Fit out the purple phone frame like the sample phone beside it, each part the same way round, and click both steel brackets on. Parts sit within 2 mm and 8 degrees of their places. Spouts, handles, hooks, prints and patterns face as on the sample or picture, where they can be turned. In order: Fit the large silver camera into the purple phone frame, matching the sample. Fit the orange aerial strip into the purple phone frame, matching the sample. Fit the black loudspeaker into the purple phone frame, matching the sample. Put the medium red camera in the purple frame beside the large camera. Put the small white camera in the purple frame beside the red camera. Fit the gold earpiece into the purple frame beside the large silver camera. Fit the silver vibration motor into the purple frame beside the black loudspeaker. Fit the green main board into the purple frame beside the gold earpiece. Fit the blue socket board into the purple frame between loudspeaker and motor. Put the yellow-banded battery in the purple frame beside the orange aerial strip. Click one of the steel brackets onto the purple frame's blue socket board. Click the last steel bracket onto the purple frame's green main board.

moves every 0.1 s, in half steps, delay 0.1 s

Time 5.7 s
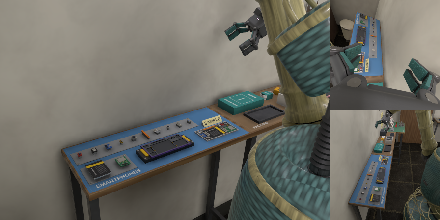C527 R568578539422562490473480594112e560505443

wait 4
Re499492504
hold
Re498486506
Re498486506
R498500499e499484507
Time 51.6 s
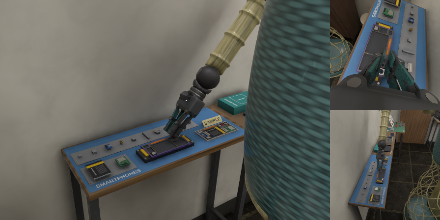C527 R512648491446577466447501585012e609507540

R498506499
hold
R501502498
R501502498
hold
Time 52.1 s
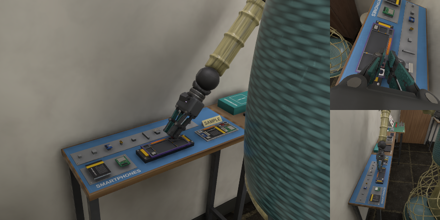C527 R511649491446577466447501585012e609508541

hold
hold
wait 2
R500502497500500500510
R500502497500500500505
hold
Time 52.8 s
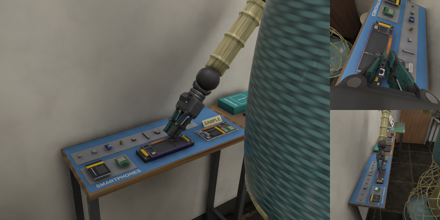C527 R511649491446577466447500585015e609508541

hold
R500498500
R500494500
R498486499
R498476499
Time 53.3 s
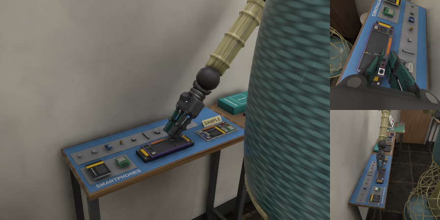C527 R512648491446577466447501585017e609508541

R497474513500500500510
R492480533
R487492558501500498500
R483506581e479486497
R483514583500498497500e482498500
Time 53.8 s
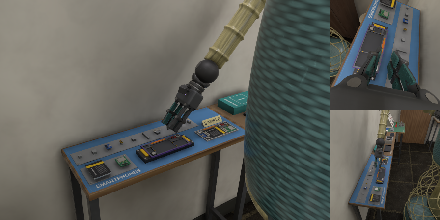C527 R510644500446577466447500585027e607500539

R487518569
R491514543501500498500
R495510517
R497508503
hold
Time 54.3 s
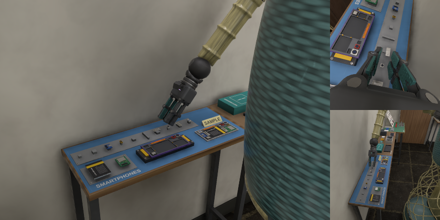C527 R507647513448578465446501584027e604502540

hold
hold
hold
hold
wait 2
R501504498500500500491
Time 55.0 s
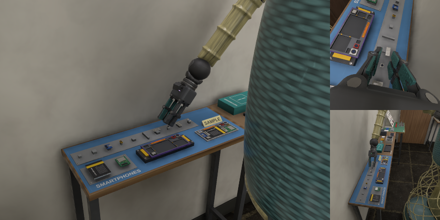C527 R507648514448578466446501584027e604503540

R500508497
R500510497
R498510499
R500508500
R501506498
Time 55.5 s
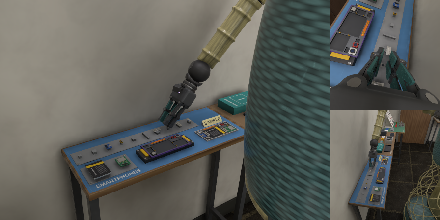C527 R507651513448578466446501584018e604505540

hold
R500502497
R498500499502500501490
hold
hold
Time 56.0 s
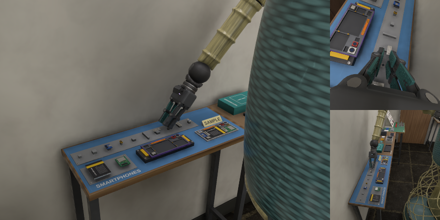C527 R507651513447578466446500584010e604506540

R498498499500500500497
hold
hold
R501500498
hold
hold
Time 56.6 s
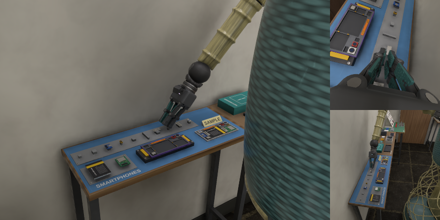C527 R507651513447578466446500584009e604506540

hold
hold
hold
R498498499
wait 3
R500492497
R500486497
R498478499
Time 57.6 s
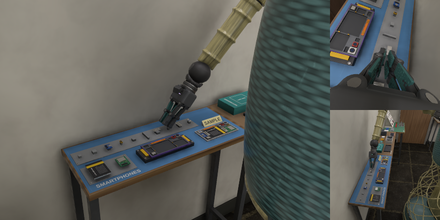C527 R507650513447578466446500584009e605505540

R501472496
R500470484
R501472469
R502482449
R504492429
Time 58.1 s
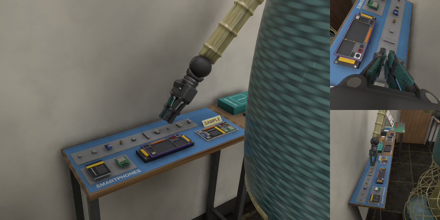C527 R507644510447578466446500584009e605499539

R505504422
R505512425
R503516442
R500516460
R500514479
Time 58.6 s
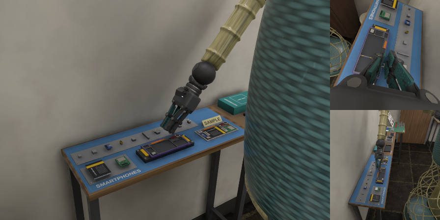C527 R508645490447578466446500584009e604504540

R501510493
R501506498
hold
hold
hold
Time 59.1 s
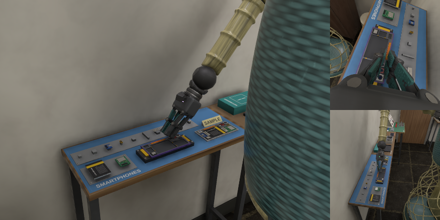C527 R508647489447578466446500584009e604506540

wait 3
R498500499
R498502499
R500504500
R500504500
R498504499
R498504499
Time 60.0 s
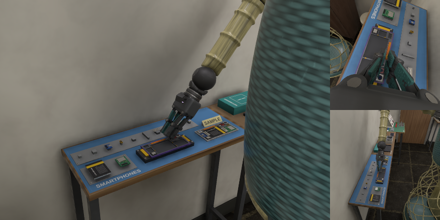C527 R508648489447578466446500584009e604507540

hold
R501502498
hold
hold
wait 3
R498500499500500500505
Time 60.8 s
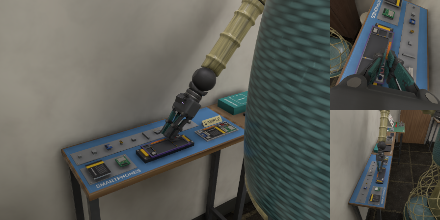C527 R508649489447578466446500584009e604508541

hold
hold
hold
R500498500
R501492498
R498484499
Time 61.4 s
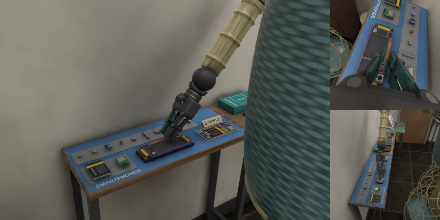C527 R508649489447578466446500584014e604507540

R498476499
R491472498500500500515
R479474497
R457482494
R434490493
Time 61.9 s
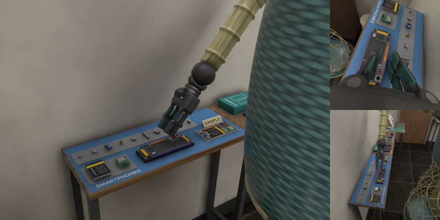C527 R506643489447578466446500584030e603502540

R419496493
R410498493
R412500492
R410502490
R412508492
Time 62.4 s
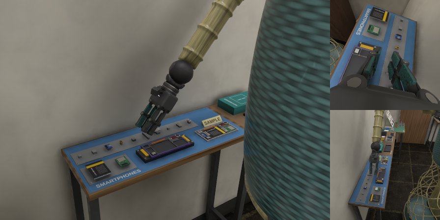C527 R485642487448578466446501584029e582501537

R416516493
R430520495
R450520496
R472518499
R490514499
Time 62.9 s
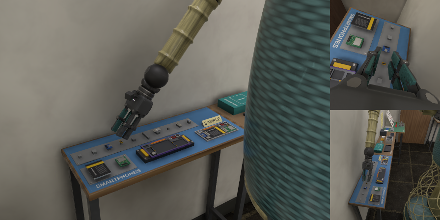C527 R465646485448578466446501584029e563505533

R498508499
R500504500
R500502500500502500500
hold
hold
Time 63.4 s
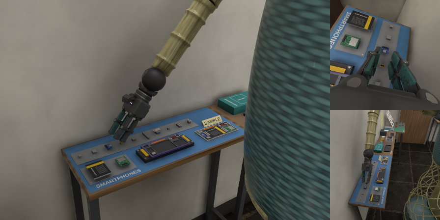C527 R463649485447578466446500584029e562508533

hold
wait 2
R500502500500500500493
R502506501
R502510501
R500510500
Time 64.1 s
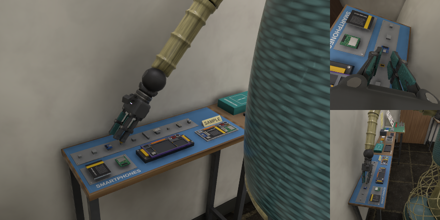C527 R463650485447578466447501585022e562509533

R500508500
R500504500
R500502497
hold
R498500499500498500488
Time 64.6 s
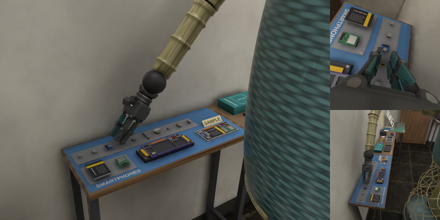C527 R463651486447578466447501585022e562511533

R500500500
R500500500500500500500
R501500498500500500496
hold
R500500500500500500496
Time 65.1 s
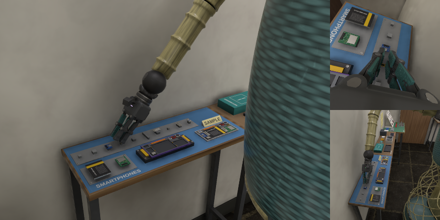C527 R463651486447578466446501584013e562511533

R500500500500500500505
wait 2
R498494499
R498486499
R501476498
R503470500500502500500
R507468501500506500500
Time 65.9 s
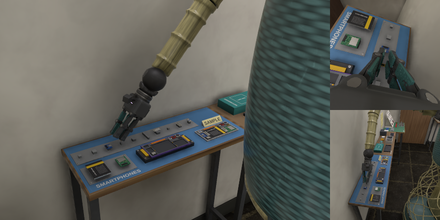C527 R464648486447578466446500584013e562508533

R513468501500512500500
R523476501500520500500
R533486502500528500500
R539494505500532500500e568524522
R541498504500534500500e569534521
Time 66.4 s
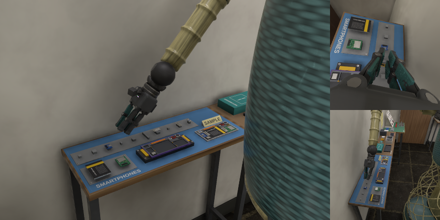C527 R470642486442578476463501593013e572505536

R541500504500536500500e571544519
R541500504500536500500e572546518
R541500504499536502500e563546513
R543500506500536503500e559548509
R543500506502536501500e553546506
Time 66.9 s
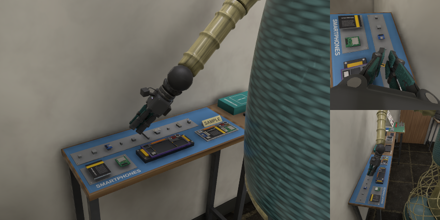C527 R482641488437578499499500600013e593518541

R543500506500536500500e547542504
R541500504500534500500
R543500503500534500500
R543500503500536500500
R543500506500536500500
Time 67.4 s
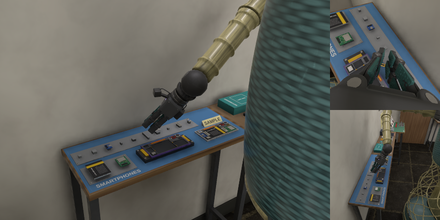C527 R493641489440578518529500596013e603526542

R541500504500536500500
R543500503500536500500
R544502504501536498500
R544502504501536498500
R544502504500536500500
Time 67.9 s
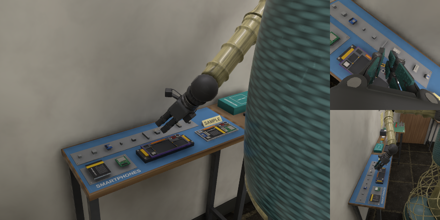C527 R505641491450578537559500581013e607533542

R543506503500534500500
R539512505501534498500
R537518503501532498500
R528518501500524500500
R518518500500516500500
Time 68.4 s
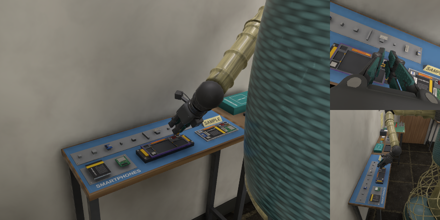C527 R516644492463578550581500559013e608539541

R508516499
R503512500
R500506500
hold
hold
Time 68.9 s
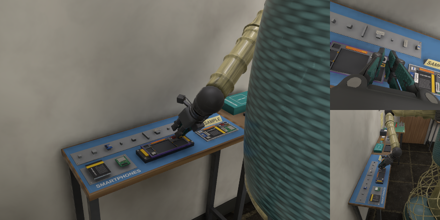C527 R518647492466578552584500555013e607542541

R498500499
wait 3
R500500500
R500502500
R498504499
R498504499
R498504499500502500500
R500504500
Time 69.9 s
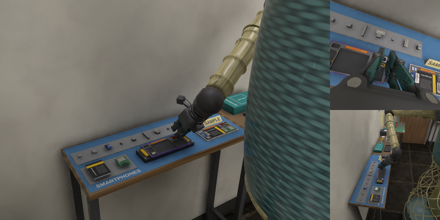C527 R518648492466578552584500555013e606543541

hold
hold
R500502497
hold
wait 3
R500502500500500500510
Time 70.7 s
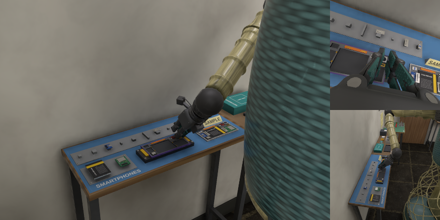C527 R518649492466578553584500554013e606543541

R500502500500500500505
hold
R500502500
R500498500
R500494500
